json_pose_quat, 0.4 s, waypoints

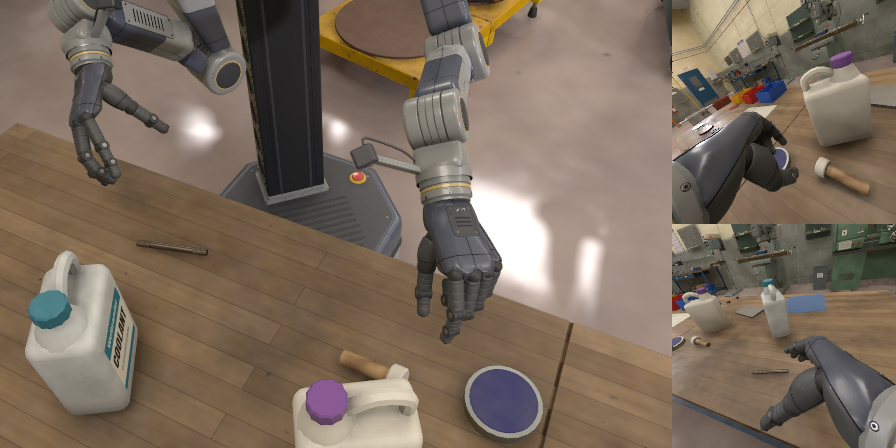R 333 -325 118, 51 51 -70, 73 -68 3, 96, tips 15 -12 123, 21 106 124, 4 106 125, -13 107 122, -28 104 102. L 740 -25 109, 35 -27 -90, -94 -7 -34, 24, tips 15 -20 125, 15 -74 125, 6 -44 74, -10 -40 66, -22 -39 60. Camera 1066 -250 705, -63 20 -75, 31 95 -1
{"right": {"position": [0.333, -0.325, 0.118], "rotation": [0.142, -0.843, -0.372, -0.363], "gripper": 0.096, "thumb": [0.015, -0.012, 0.123], "index": [0.021, 0.106, 0.124], "middle": [0.004, 0.106, 0.125], "ring": [-0.013, 0.107, 0.122], "little": [-0.028, 0.104, 0.102]}, "left": {"position": [0.740, -0.025, 0.109], "rotation": [0.026, -0.694, 0.683, -0.225], "gripper": 0.024, "thumb": [0.015, -0.020, 0.125], "index": [0.015, -0.074, 0.125], "middle": [0.006, -0.044, 0.074], "ring": [-0.010, -0.040, 0.066], "little": [-0.022, -0.039, 0.060]}}

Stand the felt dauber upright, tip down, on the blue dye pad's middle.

{"left": {"position": [0.715, -0.059, 0.100], "rotation": [0.134, -0.588, 0.791, -0.102], "middle": [0.006, -0.044, 0.075], "little": [-0.021, -0.039, 0.060]}}
